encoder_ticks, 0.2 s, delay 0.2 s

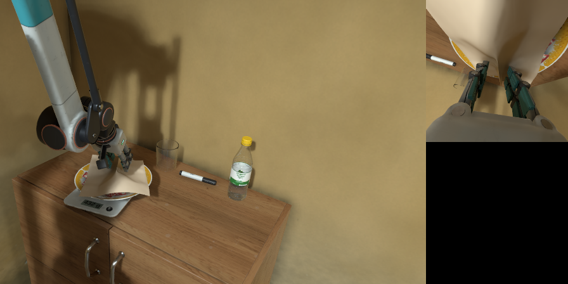R joints 32 49 162 3 57 -7, 606 -347 103, 48 -25 -84, 45 90 0, 45. Torso joints 200. Camera -305 -297 659, 83 -32 -46, -30 -95 12
2414,2604,3889,2087,2699,1970,45,200

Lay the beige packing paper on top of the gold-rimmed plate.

2415,2594,3882,2088,2699,1969,45,200
